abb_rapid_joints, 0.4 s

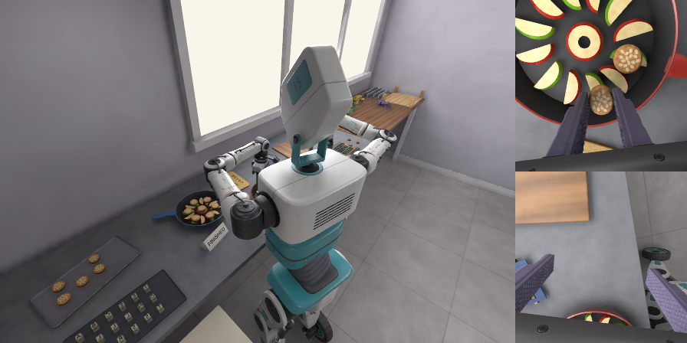R joints 88 80 -72 108 -86 105 126, 389 -424 1037, 1 0 -100, -99 13 -1, 128. L joints 86 -4 -90 71 86 -90 -69, 454 -80 927, -1 2 -100, -59 81 2, 33. Torso joints 389. Base. Camera -372 480 1718, 69 -45 -57, -55 -84 0
T_ROB_R: MoveAbsJ [87.6,79.9,-71.9,107.8,-85.8,104.7,125.7], vmax, fine, tool0;
T_ROB_R: g_MoveTo 128.0;
T_ROB_L: MoveAbsJ [86.0,-3.7,-89.9,71.0,86.3,-90.0,-69.5], vmax, fine, tool0;
T_ROB_L: g_MoveTo 33.2;
Set_torso [389.1];
Set_base [0.0,0.0,0.0];

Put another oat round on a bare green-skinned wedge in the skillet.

T_ROB_R: MoveAbsJ [87.6,80.0,-71.9,107.7,-85.7,104.6,125.6], vmax, fine, tool0;
T_ROB_L: MoveAbsJ [83.0,-5.5,-91.5,68.5,83.9,-87.1,-70.2], vmax, fine, tool0;
T_ROB_L: g_MoveTo 30.6;
